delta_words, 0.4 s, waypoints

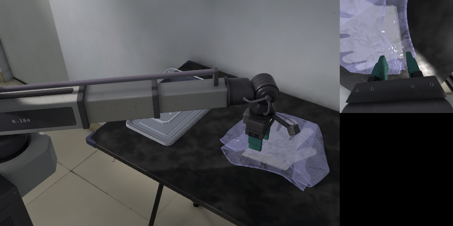R 213 820 896, 0 100 1, -53 1 -85, 45. Camera 889, -4 62 79, 100 6 0

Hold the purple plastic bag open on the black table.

R down 56
